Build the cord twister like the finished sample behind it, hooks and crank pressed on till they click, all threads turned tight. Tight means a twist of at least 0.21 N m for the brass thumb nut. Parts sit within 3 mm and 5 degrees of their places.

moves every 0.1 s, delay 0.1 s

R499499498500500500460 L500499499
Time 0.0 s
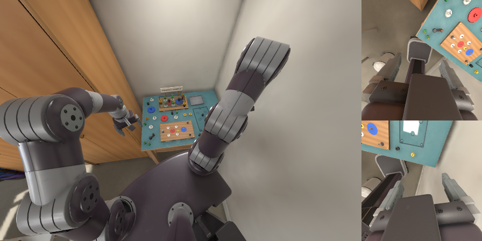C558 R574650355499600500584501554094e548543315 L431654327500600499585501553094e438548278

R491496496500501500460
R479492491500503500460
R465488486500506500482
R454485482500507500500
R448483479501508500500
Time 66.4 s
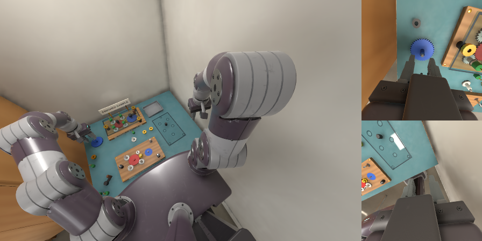C558 R521633336500600500596500526036e524531283 L360677323500600500585500553033e397576283

hold
L501500498
L501512499
L501525500
L501528500
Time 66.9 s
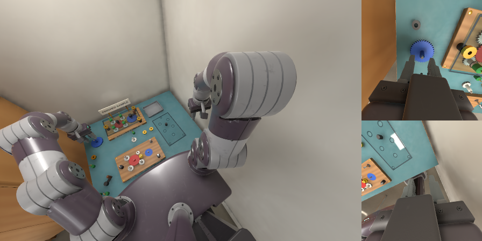C558 R521633335500600500596500526036e525531283 L360679323500600500585500553033e397577284

L501521500
L501511499
hold
hold
hold
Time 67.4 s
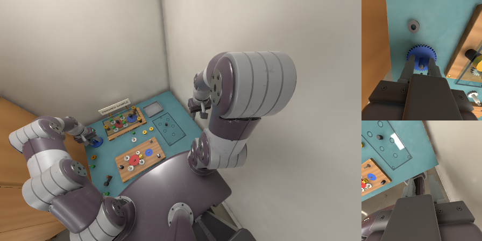C558 R522633335500600500596500526036e525531282 L361688322500600500585500553033e396584285

L500499500500500500466
hold
hold
hold
L501497499
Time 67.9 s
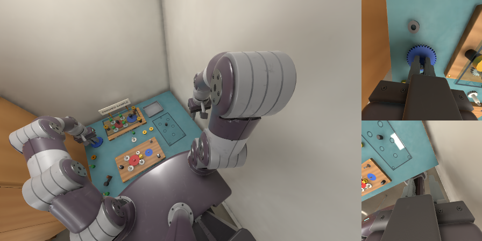C558 R522633335500600500596500526036e525531282 L361688323500600500585500553013e396584285

L501487499
L502476499
L507469498
L515470496
L527478494
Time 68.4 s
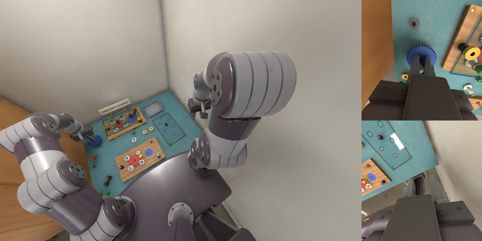C558 R522633335500600500596500526036e525531282 L363679322500600501585500553013e398577283

L538488492
L547494490
L552497489
L555499488500501499500
L555500488
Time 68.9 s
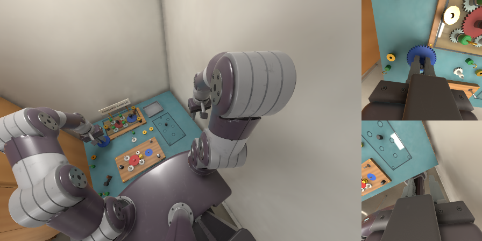C558 R521633335500600500596500526036e525531282 L384674318499600500585500553013e409565281

L555500488499501499500
L554500488
L553500488500501499500
L554500488
L555501488500501499500
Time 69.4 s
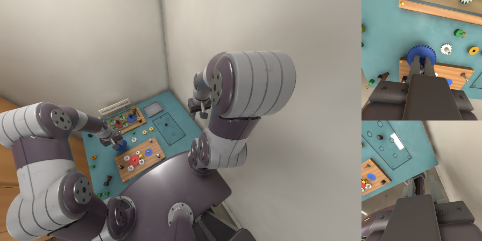C558 R521633335500600500596500526036e525531282 L412674312499600500586500551013e424557280

L554500488
L554500488500501499500
L553501488
L549502489500501499500
L542501491
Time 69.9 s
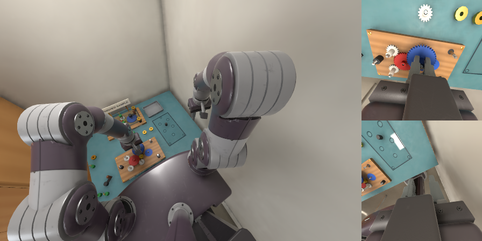C558 R521633335500600500596500526036e524531282 L439675307499600500586501550013e440554279

L531503493
L520505495
L510504498
hold
hold
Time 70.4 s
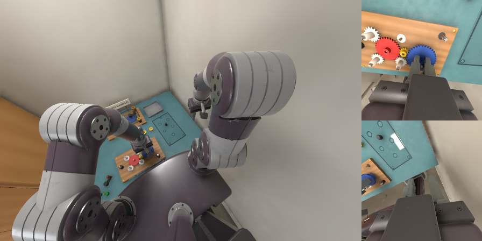C558 R521633335500600500596500526036e524531282 L450677305500600500587500550013e449555279

hold
hold
L499502500500501500500
L499504500
L499507500500501500500
L499508500
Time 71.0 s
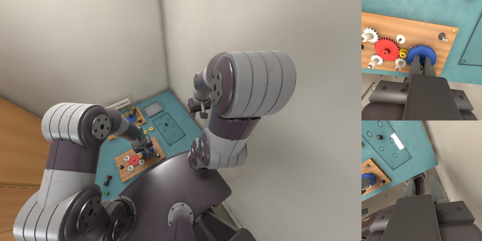C558 R521633335500600500596500526036e524531282 L450678305500600500587500549013e449555280

L499509499
L500509499
L500508499
L500505499
L500502499
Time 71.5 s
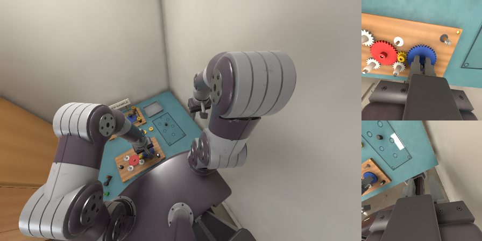C558 R521633335500600500596500526036e524531282 L450682305500600500587500549013e449559283

hold
hold
L500500499500500500521
hold
L500499500
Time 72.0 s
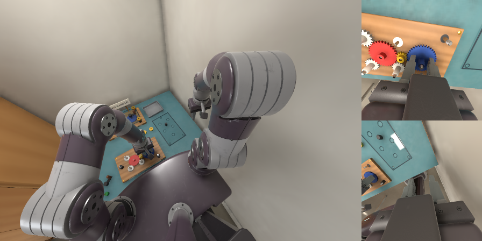C558 R521633335500600500596500526036e524531282 L450683305500600500587500549034e449560283

hold
L499497499
L499494499
L498488500
L496482502
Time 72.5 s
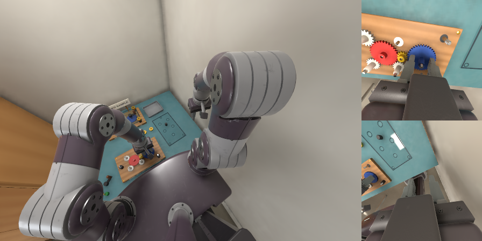C558 R521633335500600500596500526036e524531282 L450682305500600500587500549034e449559282

L489481508500499500500
L478487516
L468495525500498500500
L461501530
L458504532500498500500
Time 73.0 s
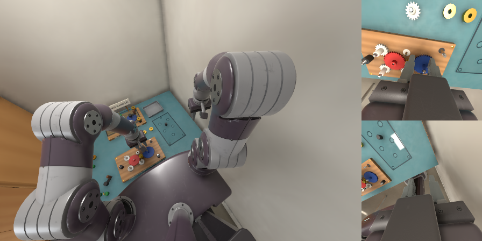C558 R521633335500600500596500526036e524531283 L440675313500600500586500550034e443555281

L459505532500498501500
L464505527500498501500
L474504519
L484502512501499501500
hold
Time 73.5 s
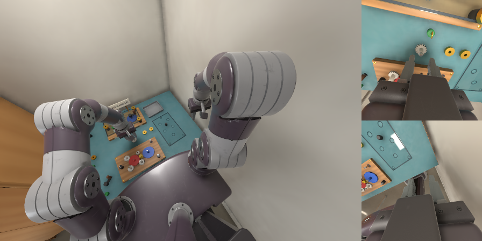C558 R521633335500600500596500526036e525531282 L423678326500600499585500553034e432563288

hold
hold
L500512499
L499523499
L499526499
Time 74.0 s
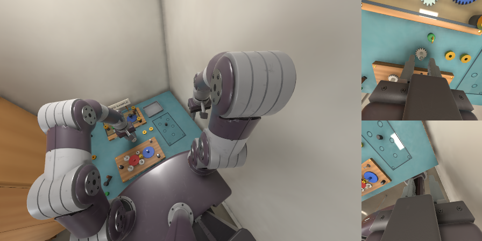C558 R521633335500600500596500526036e524531283 L422681327500600500585500553034e431564290

L500520500
L500511499
hold
hold
hold
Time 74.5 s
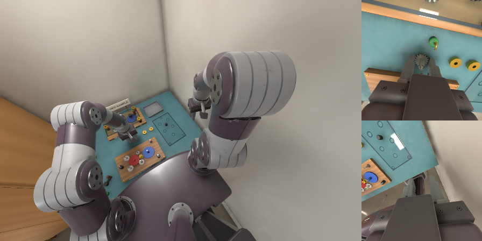C558 R521633335500600500596500526036e525531282 L422688327500600500585500553034e430571293

L500499499500500500466
hold
hold
hold
L501497499
L501487499
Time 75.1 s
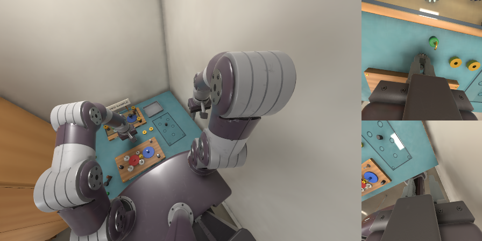C558 R521633335500600500596500526036e525531282 L422688327500600500585500553012e430571293

L501476497
L504471491500501500500
L508473484500503500500
L513481474500506500500
L517489465499507500500
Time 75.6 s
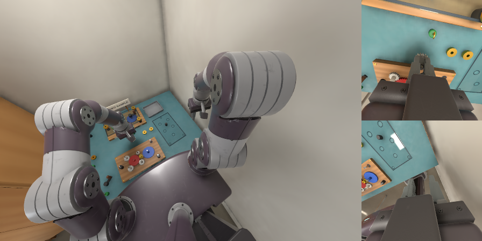C558 R521633335500600500596500526036e525531282 L423678324499600501586500552012e432562287

L519496460499508500500
L519500462499508499500
L515504470500506499500
L510505480500503500500
L504504490
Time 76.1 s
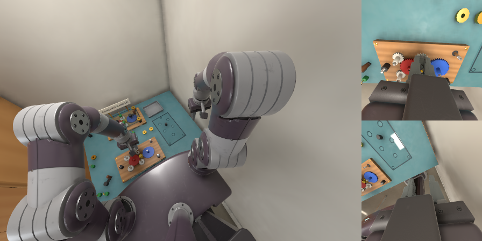C558 R521633335500600500596500526036e524531283 L432676307500600500592500540012e437555279

L501501497
hold
hold
L500501499500501500500
L501504499
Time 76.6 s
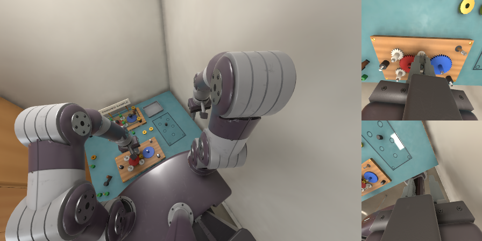C558 R521633335500600500596500526036e525531282 L433677304500600500592500539012e438555279

L500507499500501500500
L500509499
L500510499
L500509499
L500507499
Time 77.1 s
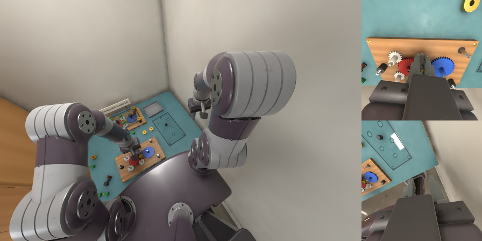C558 R521633335500600500596500526036e525531282 L433681304499600500592501538012e438558281

L500505499
hold
hold
hold
L500500499500500500524
hold
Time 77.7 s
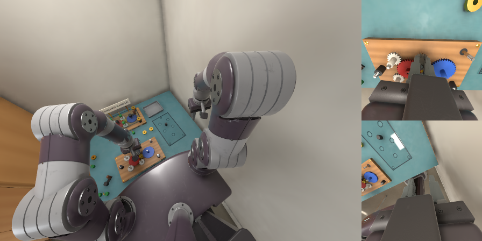C558 R521633335500600500596500526036e525531282 L433683304500600500592500538012e437560283

L500499500
L500499500
L500497499
L500494499
L499487500
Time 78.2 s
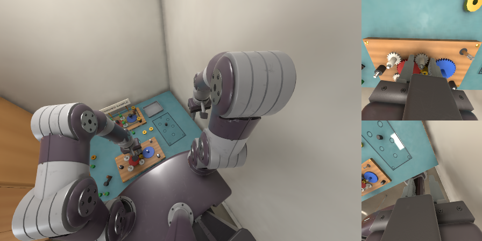C558 R521633335500600500596500526036e525531282 L433683304500600500592500538036e437560283

L496479500
L487477502
L475482504500499500500
L462489508500498500500
L451497510499497500500
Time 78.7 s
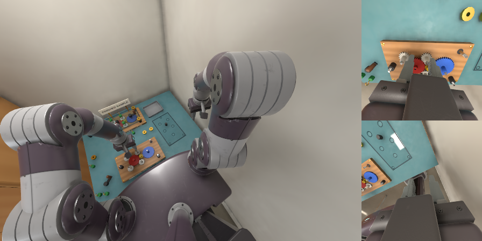C558 R521633335500600500596500526036e524531283 L426674306500600500592500539036e435553277

L446501511499496500500
L444502511500496500500
L444502511500496501500
L444502511500497501500
L444502511500497501500
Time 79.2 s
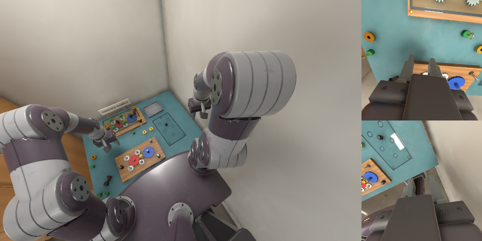C558 R521633335500600500596500526036e525531282 L399674312501600499589499545036e419558279

L444502511501497501500
L444502511501496501500
L445502511500496501500
L446502511500497501500
L450502510500497501500
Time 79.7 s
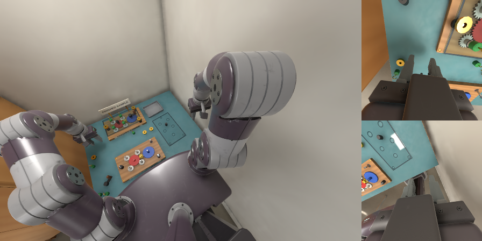C558 R521633335500600500596500526036e525531282 L370675318501600500586499550036e404568280

L459503508
L471505505500498502500
L484504503
L494502501
hold
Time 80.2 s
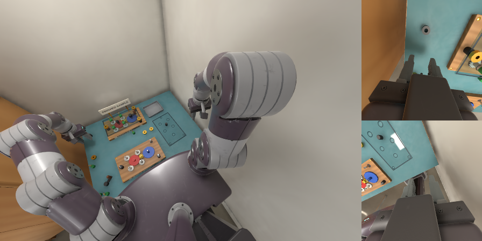C558 R522633335500600500596500526036e525531282 L354677321500600499585500553036e395579282

hold
hold
hold
B504500500
B516501500
B530501499
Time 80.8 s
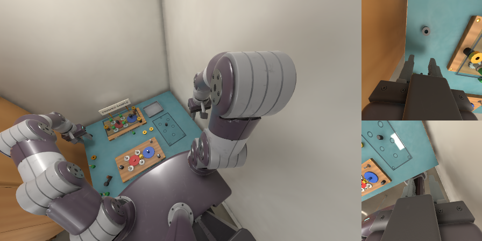C558 R521633336500600500596500526036e525531283 L354677321500600500585500553036e394579282

B539501499
L497503504500500499500 B536501499
B523501500
hold
hold
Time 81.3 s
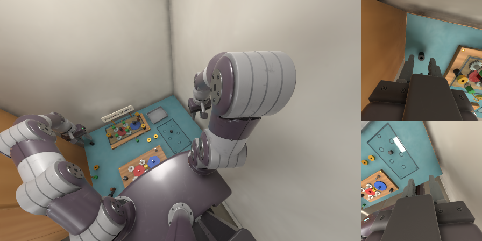C559 R522634334501600499596500526036e527531279 L355678319501600499585500553036e397579278

hold
hold
hold
R498501503
hold
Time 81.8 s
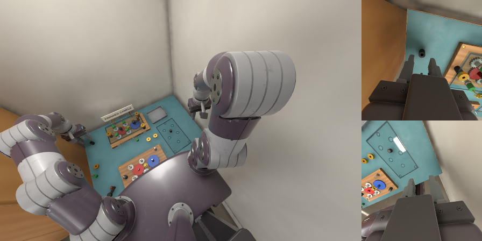C559 R522633335500600500596500526036e525531282 L354677321500600500585500553036e394579281

hold
hold
hold
L501509500
L502518499
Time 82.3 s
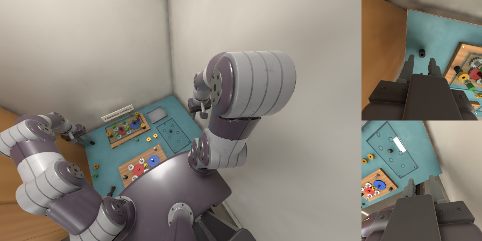C558 R521633335500600500596500526036e525532282 L354677321500600500585500553036e394579282

L503524498
L502525498
L502521498
L501514499
L501507499
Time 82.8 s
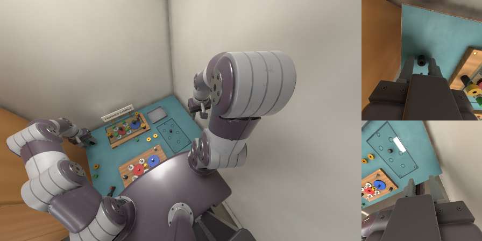C558 R522633335500600500596500526036e525531282 L355689320500600500585500553036e393586283

hold
hold
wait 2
L500499500500499500464
hold
hold
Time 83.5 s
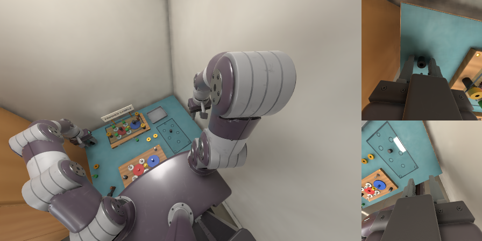C558 R521633335500600500596500526036e525531282 L355690320500600500585500553032e392588284

hold
L501493499
L502481499
L506472499
L514470498
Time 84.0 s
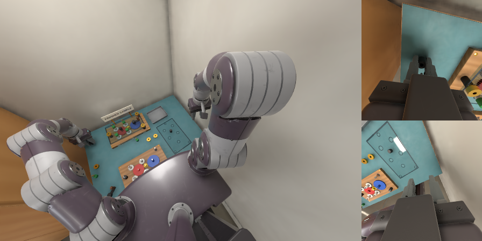C558 R522633335500600500596500526036e525531282 L355687320500600500584500554018e393585283

L525475496
L537483495
L547491494
L553496493
L556498493
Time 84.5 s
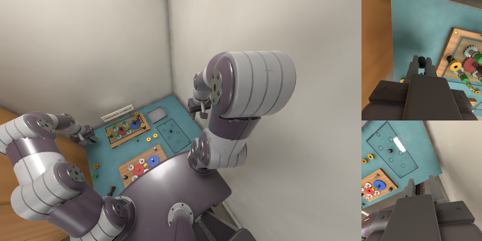C558 R521633335500600500596500526036e525531282 L369677319500600500584500554018e402571281

L557498492
L557498492
L556498493
L555498493
L556499493
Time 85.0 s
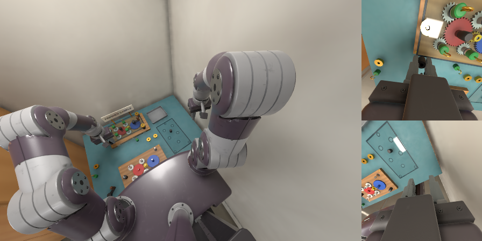C558 R521633335500600500596500526036e525531283 L397676316499600500584500554018e417561281

L556499493
L556499493
L555499492
L555499493
L555498493
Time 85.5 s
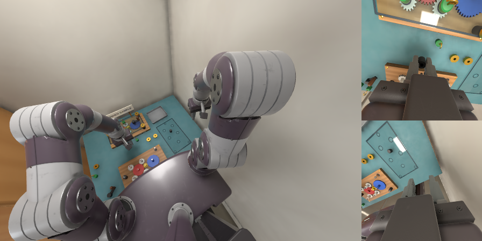C558 R521633335500600500596500526036e525531283 L426675313499600500584501554018e434556281

L557498493
L555499493
L550499493
L540499494
L528499496
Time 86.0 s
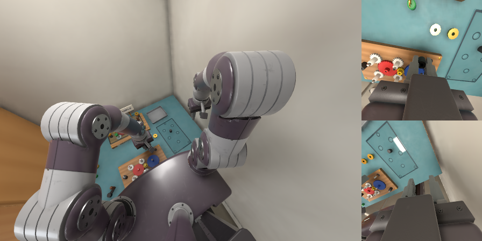C558 R521633335500600500596500526036e524531283 L453675310499600500584501554018e450555279

L516500498
L507500499
hold
hold
hold
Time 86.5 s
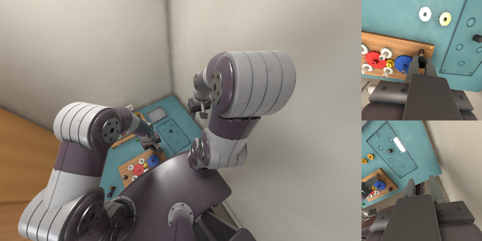C558 R521633335500600500596500526036e524531283 L461674309500600500584500554018e455555278

hold
L499501500
L499503501
L499506500
L499508500
L499509499
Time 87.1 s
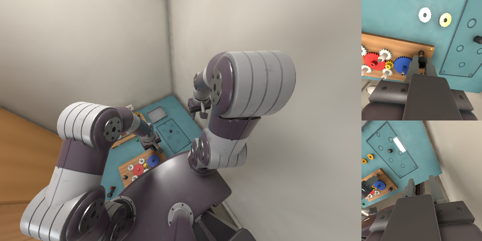C558 R521633335500600500596500526036e524531283 L461676309500600500584500554018e455556280

L500508499
L500504499
hold
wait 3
L499500499
L499502499
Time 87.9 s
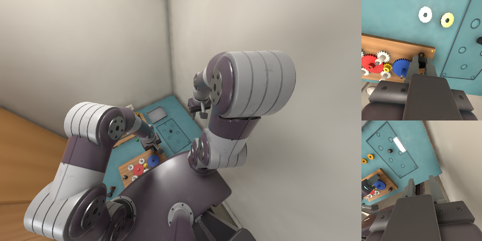C558 R521633335500600500596500526036e524531283 L461679309500600500584500554018e455558281

L499504499
L500505499
L500506500
L500506500
L499505499
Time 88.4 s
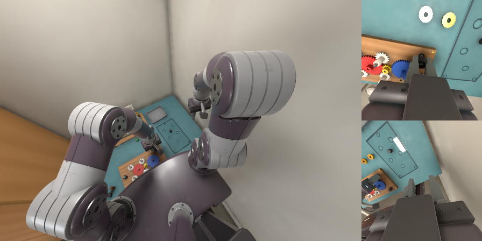C558 R521633335500600500596500526036e524531283 L461681309500600500584500554018e456560283

L499505499
L499505499
L500506499
L500505499
L500503499
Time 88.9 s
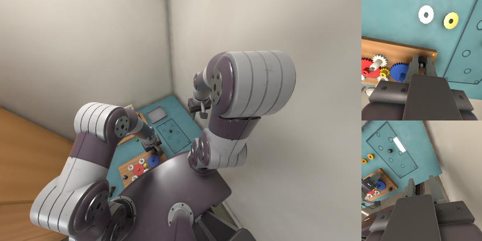C558 R521633335500600500596500526036e524531283 L461684309500600500584500554018e456562285

hold
hold
L500500499500500500518
L500499499
hold
hold
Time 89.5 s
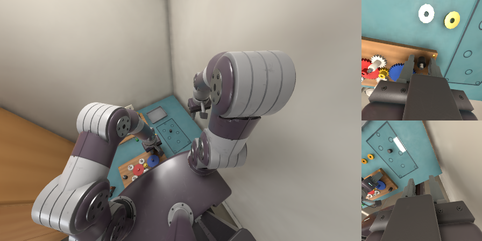C558 R521633335500600500596500526036e524531283 L461685309500600500584500554036e456563285

L499497500
L499494500
L500488500
L501480501500502500500
L505477506500507500500
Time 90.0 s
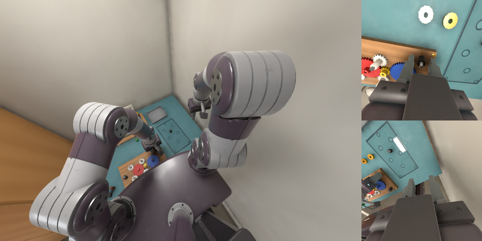C558 R521633335500600500596500526036e524531282 L461683309500600500584500554036e456561284

L510481515500516500500
L515488523500524500500
L518495527500529500500
L520500530500532500500
L521501531500533500500
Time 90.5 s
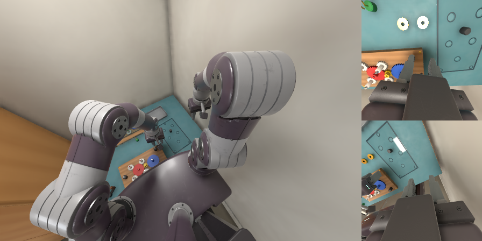C558 R521633335500600500596500526036e524531283 L466675318500600500597500525036e458558283

L521502531500533500500
L520502530501532500500
L519502529501532499500
L519502528501531499500
L517503524501527500500
